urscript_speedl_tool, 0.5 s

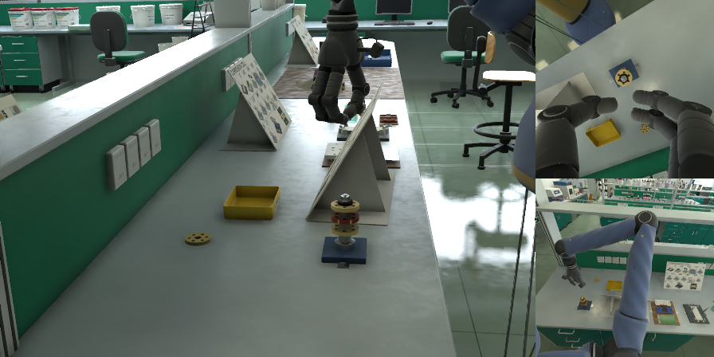R 140 305 1333, 1 100 0, -63 1 -77, 20, tips 0 -22 159, 15 21 160, -15 21 160. Camera 590, -1 30 95, 100 3 0

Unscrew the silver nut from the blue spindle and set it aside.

speedl(in_tool([0.013, -0.003, 0.176, 0.01, -0.01, 0.12]), a=5)
rq_move(222)
set_thumb([0.000, 0.000, 0.000])
set_index([0.000, 0.000, 0.000])
set_middle([0.000, 0.000, 0.000])
